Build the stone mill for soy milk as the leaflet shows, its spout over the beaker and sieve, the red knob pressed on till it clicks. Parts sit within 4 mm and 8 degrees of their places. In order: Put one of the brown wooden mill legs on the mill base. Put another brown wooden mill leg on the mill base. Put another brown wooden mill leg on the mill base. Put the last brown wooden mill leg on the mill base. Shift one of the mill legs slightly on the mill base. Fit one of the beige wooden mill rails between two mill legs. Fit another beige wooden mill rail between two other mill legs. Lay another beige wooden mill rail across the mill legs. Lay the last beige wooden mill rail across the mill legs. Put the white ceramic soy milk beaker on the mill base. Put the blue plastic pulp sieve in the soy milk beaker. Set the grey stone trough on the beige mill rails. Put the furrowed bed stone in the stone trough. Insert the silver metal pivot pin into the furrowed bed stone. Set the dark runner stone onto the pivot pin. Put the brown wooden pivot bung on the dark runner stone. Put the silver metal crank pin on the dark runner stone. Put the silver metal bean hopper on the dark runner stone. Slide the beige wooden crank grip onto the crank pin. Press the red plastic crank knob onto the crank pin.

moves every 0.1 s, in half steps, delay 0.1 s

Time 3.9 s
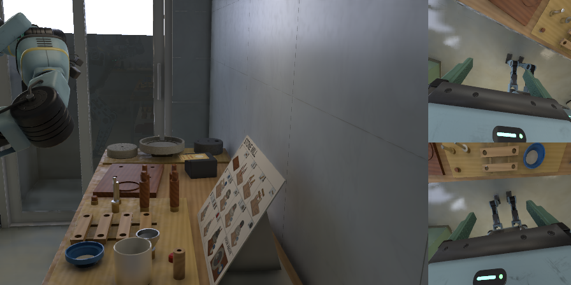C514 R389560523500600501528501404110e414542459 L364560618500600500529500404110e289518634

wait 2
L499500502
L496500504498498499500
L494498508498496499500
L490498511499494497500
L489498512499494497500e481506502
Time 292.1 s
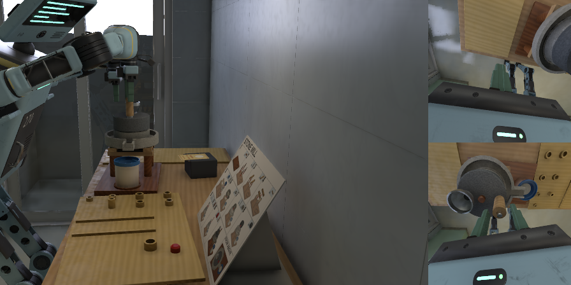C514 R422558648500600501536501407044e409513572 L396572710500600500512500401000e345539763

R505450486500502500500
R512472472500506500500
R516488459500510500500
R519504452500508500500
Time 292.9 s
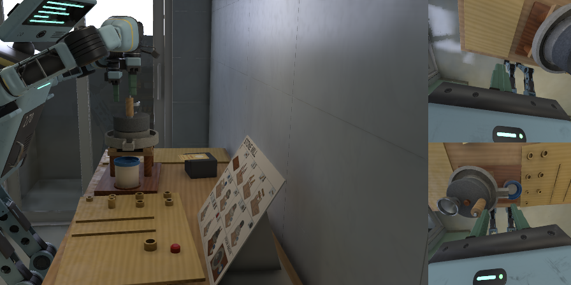C514 R428553631500600500526500403047e409510560 L396572710500600500512500401000e345539763

R533552409500520500500
R533548411500518500500
R534548413500518500500
R533550411498518500500e490528428
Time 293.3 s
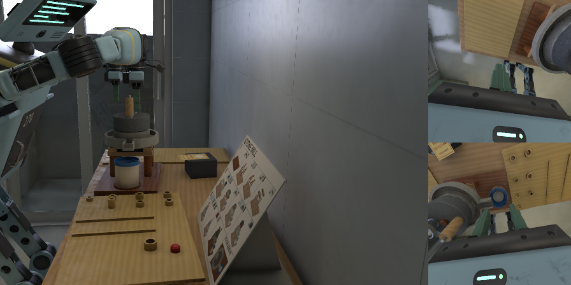C514 R436564612500600501512501401042e410516542 L396572710500600500512500401000e345539763

R533550409498518500500e485522432
R533548411500518500500
R533548411500518500500
R533550411500518500500
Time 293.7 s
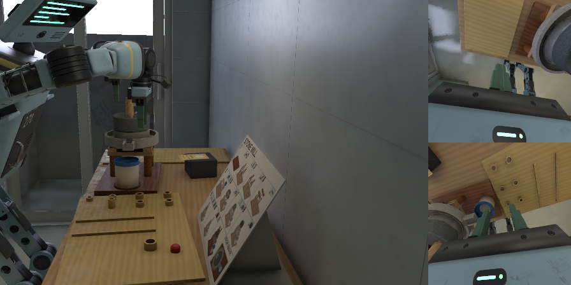C514 R443574592500600501498501400042e407522527 L396572710500600500512500401000e345539763

R533550411500518500500
R533550411498518500500
R533550411498518500500e479524458
R533548411500518498500e478522460
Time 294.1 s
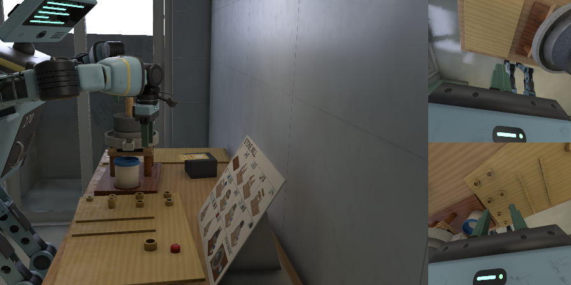C514 R450585573499600500484500401042e403530515 L396572710500600500512500401000e345539763

R533548411500518498500e478526462
R535548411500518500500e480524468
R533552411498518500500
R535548411498520499500
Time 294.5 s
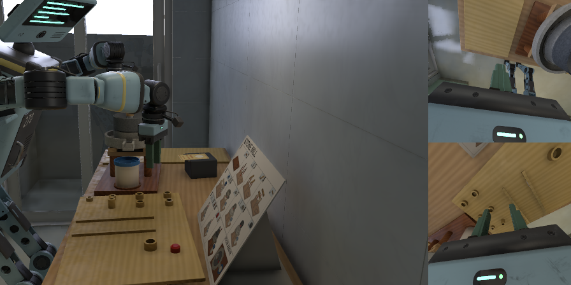C514 R458596554499600500471500404042e398535507 L396572710500600500512500401000e345539763

R533550411500520500500
R533548411500518500500
R533550411500518498500
R534550413500518498500
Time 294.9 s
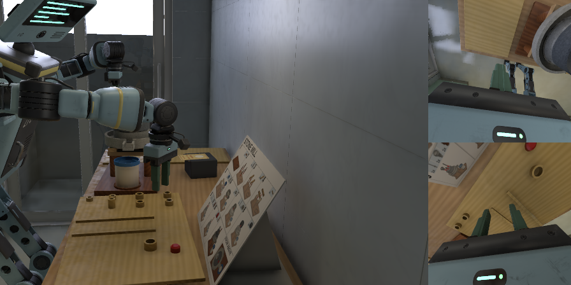C514 R465607534499600500458500409042e396541503 L396572710500600500512500401000e345539763

R535548411498518500500
R536548413498518500500e513520517
R534550413500518498500
R531546420500516498500
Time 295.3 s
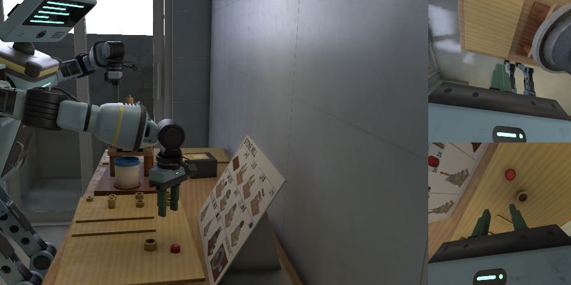C514 R472617515499600500445500416042e398546505 L396572710500600500512500401000e345539763

R527544427498516500500
R521538453498510499500
R511530479500504498500
R505518495
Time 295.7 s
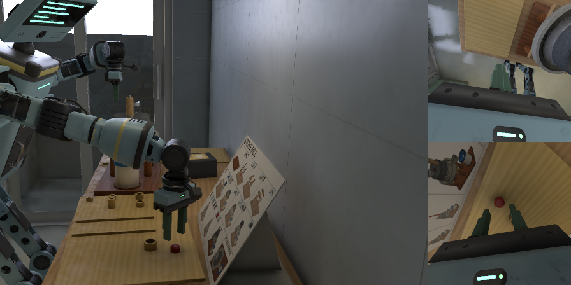C514 R477626502499600500438499422042e403554512 L396572710500600500512500401000e345539763

hold
hold
hold
R502512500
R502524500
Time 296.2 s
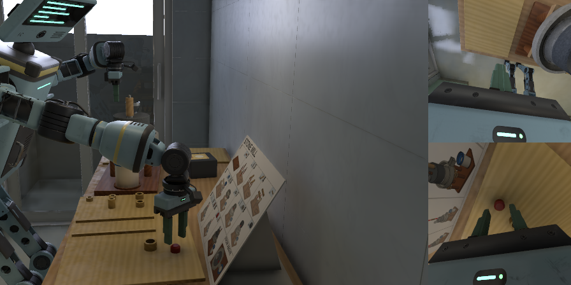C514 R478628501500600500438500422042e404556514 L396572710500600500512500401000e345539763

R500532502
R500528502
R500518500
hold
